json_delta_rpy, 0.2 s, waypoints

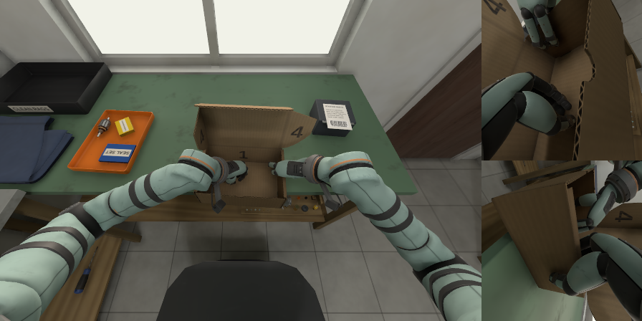R 441 -120 809, 56 -4 -83, 10 100 2, 4, tips 13 33 102, 21 49 104, 4 50 103. L 419 12 775, 7 3 -100, -62 79 -2, 9, tips 13 -29 104, 18 -49 104, 4 -52 105. Base. Head 0 45. Camera 189 -1 1262, 52 0 -85, 0 -100 0

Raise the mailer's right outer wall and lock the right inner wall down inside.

{"right": {"position": {"x": -0.2, "y": 0.9, "z": 6.5}, "rotation": {"roll": -0.1, "pitch": 0.1, "yaw": 0.1}, "grip": 0.01, "thumb": {"thumb_x": 2.0, "thumb_y": 27.9, "thumb_z": -15.8}, "index": {"index_x": -5.0, "index_y": -18.1, "index_z": -9.2}, "middle": {"middle_x": -0.1, "middle_y": -7.5, "middle_z": -2.9}}, "left": {"position": {"x": -0.1, "y": 1.6, "z": -7.1}, "rotation": {"roll": 0.2, "pitch": 0.2, "yaw": -0.1}, "grip": 0.14, "thumb": {"thumb_x": 0.2, "thumb_y": 1.2, "thumb_z": 0.7}, "index": {"index_x": 0.2, "index_y": -2.0, "index_z": 0.8}, "middle": {"middle_x": 0.0, "middle_y": 0.3, "middle_z": 0.0}}, "base": {"forward": -0.2, "left": 0.1, "turn_left": 0.0}}
